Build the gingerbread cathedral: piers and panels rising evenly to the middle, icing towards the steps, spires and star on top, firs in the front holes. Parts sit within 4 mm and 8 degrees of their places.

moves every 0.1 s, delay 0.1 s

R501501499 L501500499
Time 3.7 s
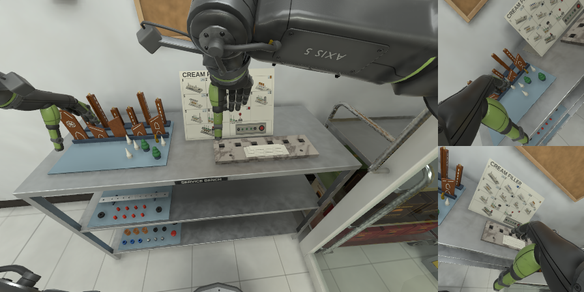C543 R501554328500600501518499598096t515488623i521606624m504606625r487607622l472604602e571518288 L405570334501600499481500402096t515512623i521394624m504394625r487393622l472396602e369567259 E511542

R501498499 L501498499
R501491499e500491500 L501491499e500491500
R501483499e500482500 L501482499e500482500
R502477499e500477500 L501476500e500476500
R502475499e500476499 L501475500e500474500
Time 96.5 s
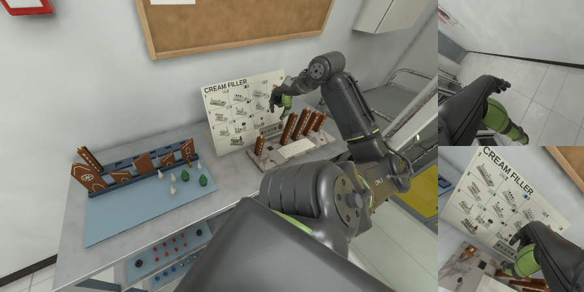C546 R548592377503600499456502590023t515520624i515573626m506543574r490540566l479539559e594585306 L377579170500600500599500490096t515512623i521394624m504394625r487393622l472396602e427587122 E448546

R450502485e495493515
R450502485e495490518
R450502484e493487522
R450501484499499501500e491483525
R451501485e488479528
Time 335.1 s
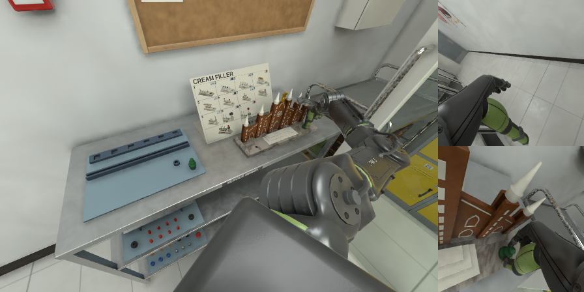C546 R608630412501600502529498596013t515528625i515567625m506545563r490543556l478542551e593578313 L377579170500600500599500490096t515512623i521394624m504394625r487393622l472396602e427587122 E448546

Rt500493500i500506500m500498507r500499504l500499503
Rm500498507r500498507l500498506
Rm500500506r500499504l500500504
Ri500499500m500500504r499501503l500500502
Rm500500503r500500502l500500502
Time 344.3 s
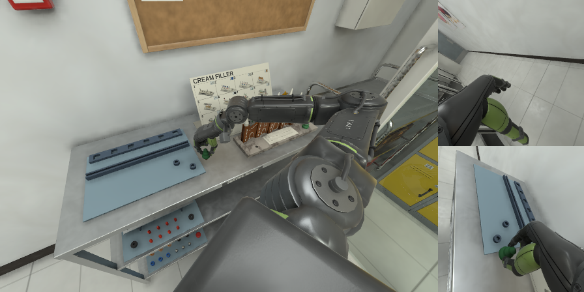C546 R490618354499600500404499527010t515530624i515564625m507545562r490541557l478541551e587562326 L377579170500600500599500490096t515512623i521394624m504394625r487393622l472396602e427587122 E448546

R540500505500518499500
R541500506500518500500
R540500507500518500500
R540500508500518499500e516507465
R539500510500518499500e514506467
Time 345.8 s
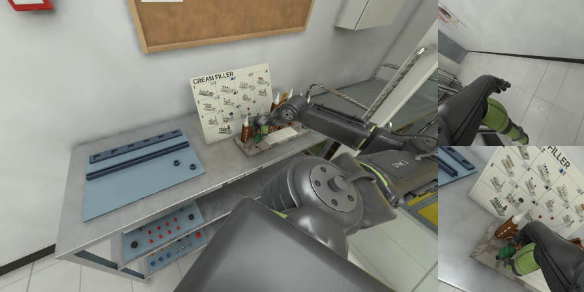C546 R541622379500600500454500589010t515530624i515564625m507545562r490542556l478542551e601569301 L377579170500600500599500490096t515512623i521394624m504394625r487393622l472396602e427587122 E448546

R499501500
hold
R500502500
R500505498501500499500
R499507497
R499508498502500499500
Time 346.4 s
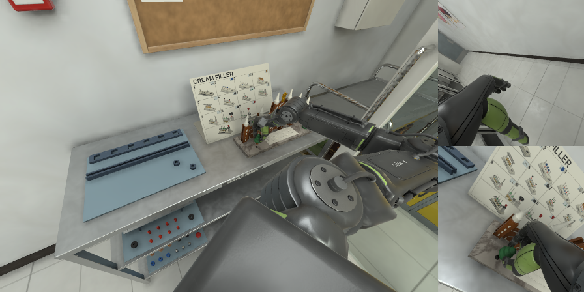C546 R541623379501600501454499589010t515530624i515564625m507545562r490542556l478542551e602569300 L377579170500600500599500490096t515512623i521394624m504394625r487393622l472396602e427587122 E448546

R499508499
hold
R500502500
hold
hold
R500502499
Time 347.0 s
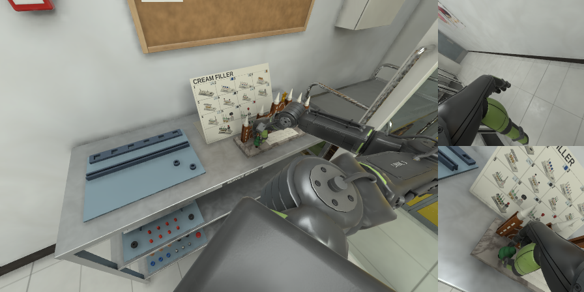C546 R541626378501600503454498589010t515530624i515564625m507545562r490542556l478542551e602569300 L377579170500600500599500490096t515512623i521394624m504394625r487393622l472396602e427587122 E448546

hold
R500502499
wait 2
R500501500
hold
R500501500501500499500
R500502501
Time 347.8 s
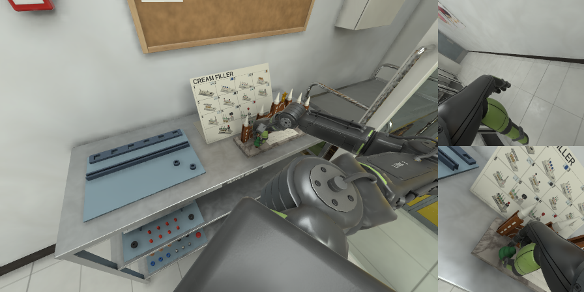C546 R541626378502600503454498589010t515530624i515564625m507545562r490542556l478542551e602569299 L377579170500600500599500490096t515512623i521394624m504394625r487393622l472396602e427587122 E448546

R500504502
R500506503
R500507502
R500506500e500505498
R499506499
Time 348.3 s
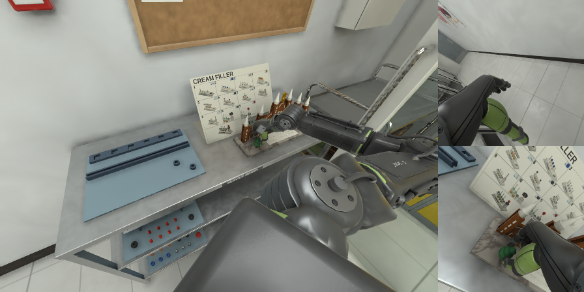C546 R541628379502600504454498589010t515530624i515564625m507545562r490542556l478542551e602570299 L377579170500600500599500490096t515512623i521394624m504394625r487393622l472396602e427587122 E448546

R499507500
hold
hold
hold
Rt501504499i501496499
Rt501500500i500499500
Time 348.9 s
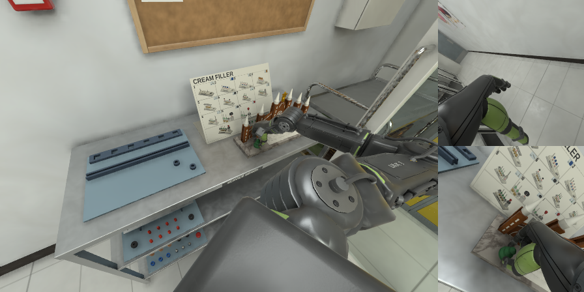C546 R541630379502600504454498589010t515530624i515564625m507545562r490542556l478542551e601571300 L377579170500600500599500490096t515512623i521394624m504394625r487393622l472396602e427587122 E448546

Rt500498500i500502500
Rt500496500i500504500
Rt499492500i500508500m500499503r500499502l500499501
Rm500499507r501497503l500500503
R500502500m500498507r500499506l500499504
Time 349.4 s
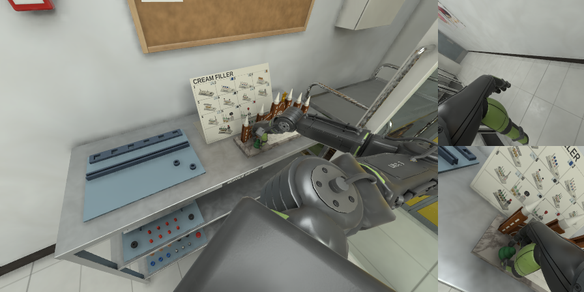C546 R541630378502600504454498589019t515523624i515570625m507544564r490541557l478541552e601571300 L377579170500600500599500490096t515512623i521394624m504394625r487393622l472396602e427587122 E448546

Rm499500506r500500504
Rm499500505r500500503l501497504
Rr500500502l501498503
Rr500500502l501499503
Rm500501501r500500502
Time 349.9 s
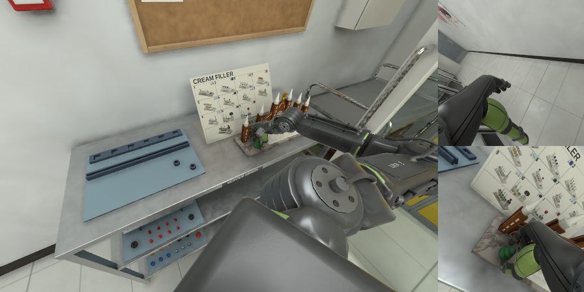C546 R541630378502600504454498589023t515520624i515573625m506543573r490540563l479539558e601571300 L377579170500600500599500490096t515512623i521394624m504394625r487393622l472396602e427587122 E448546

Rr500500502
Rr500500502l500500501
Rm500500501
R499496500
R499487500
R502479500500499500500
R508473501e503494494
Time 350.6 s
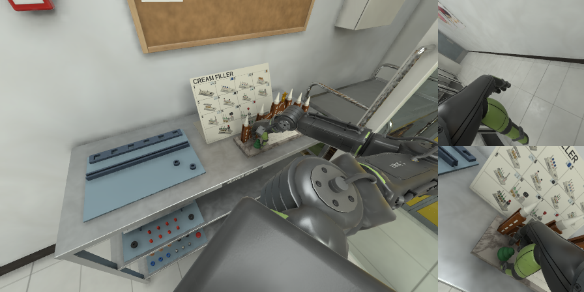C546 R541626378502600504453498588023t515520624i515573625m506543574r490540566l478539560e602569299 L377579170500600500599500490096t515512623i521394624m504394625r487393622l472396602e427587122 E448546

R520473502500496501500e505497486
R535479502500491501500e506496481
R546485503499487500500e505497483
R551488504499484500500e502502490
R539492503499486500500
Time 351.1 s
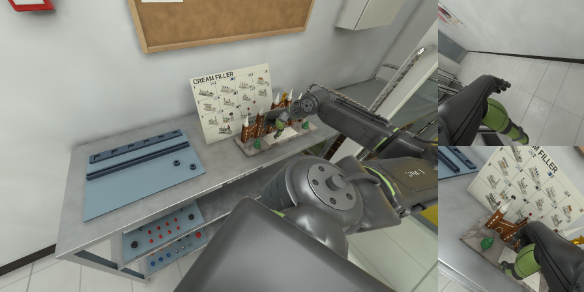C546 R559614380501600503441498580023t515520624i515573625m506543574r490540566l478539560e604568291 L377579170500600500599500490096t515512623i521394624m504394625r487393622l472396602e427587123 E448546

R517497502500493500500
R503500501
hold
hold
hold
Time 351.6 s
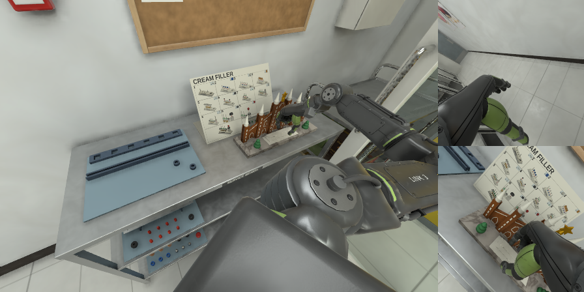C546 R566612380501600503433498574023t515520624i515573625m506543574r490540566l478539560e604568291 L377579170500600500599500490096t515512623i521394624m504394625r487393622l472396602e427587122 E448546

hold
hold
R498502500
hold
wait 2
R522496502499493500500t500488500i500512500
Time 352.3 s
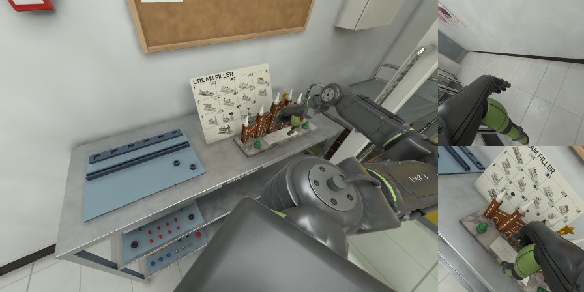C546 R566612380501600503433498575023t515520624i515573625m506543574r490540566l478539560e604568291 L377579170500600500599500490096t515512623i521394624m504394625r487393622l472396602e427587122 E448546

R544491504499485500500t500482500i500519500
R552489504499482501500t500484500i500516500
R551490504499483500500
R546494503500486500500
R540498503500489500500
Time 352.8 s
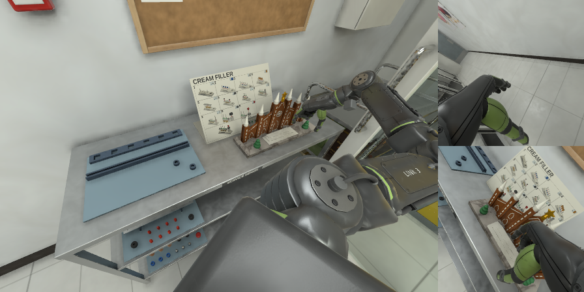C546 R592607382499600501415499553051t515502624i515592626m506544574r490540566l478539560e602567299 L377579170500600500599500490096t515512623i521394624m504394625r487393622l472396602e427587122 E448546

R529505502500494499500
R516511501
R506509501499499499500
hold
hold
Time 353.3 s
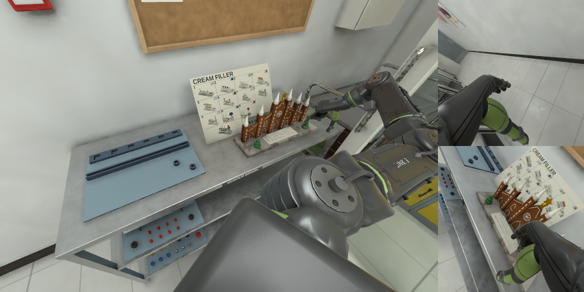C546 R600610382499600500412499547051t515502624i515592626m506544574r490540566l478539560e600567305 L377579170500600500599500490096t515512623i521394624m504394625r487393622l472396602e427587122 E448546

hold
hold
hold
hold
hold
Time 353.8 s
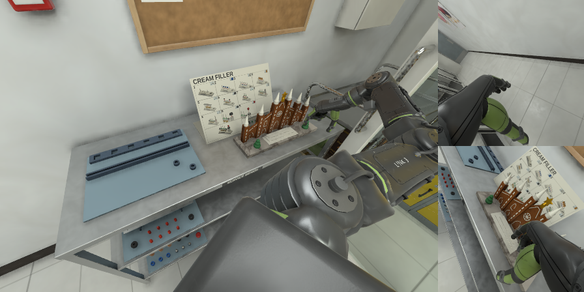C546 R600610382500600500412500547051t515502624i515592626m506544574r490540566l478539560e600567304 L377579170500600500599500490096t515512623i521394624m504394625r487393622l472396602e427587122 E448546

hold
hold
hold
hold
hold
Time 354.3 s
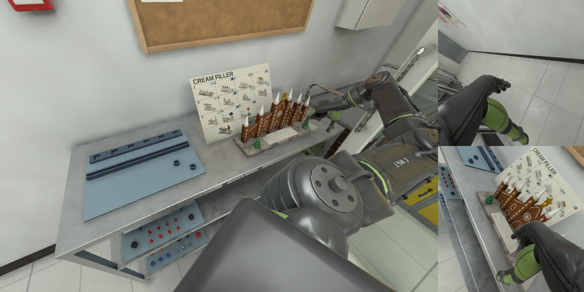C546 R600610382500600500412500547051t515502624i515592626m506544574r490540566l478539560e600566304 L377579170500600500599500490096t515512623i521394624m504394625r487393622l472396602e427587122 E448546

done
